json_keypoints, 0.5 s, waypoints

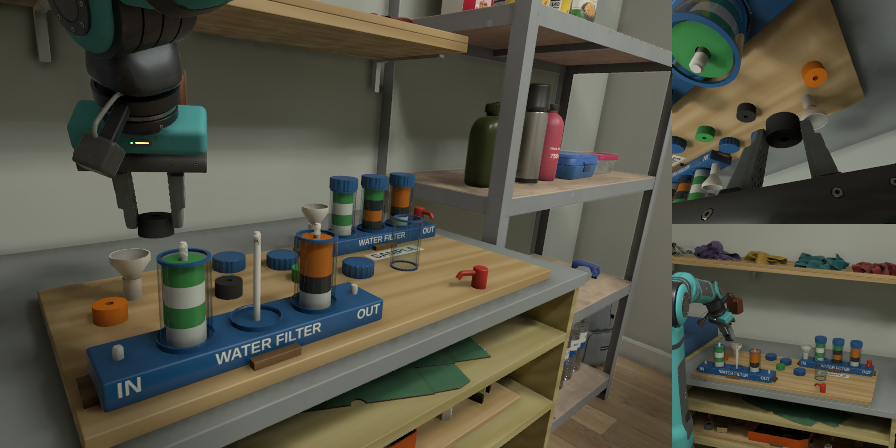R 609 7 149, 42 -23 -88, 47 88 0, 35. Camera 144 185 267, 70 -67 -25, -68 -73 5
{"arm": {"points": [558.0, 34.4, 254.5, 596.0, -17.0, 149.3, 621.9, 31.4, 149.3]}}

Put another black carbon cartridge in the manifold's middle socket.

{"arm": {"points": [448.2, -52.6, 284.5, 503.0, -82.8, 179.3, 507.6, -34.1, 179.1]}}
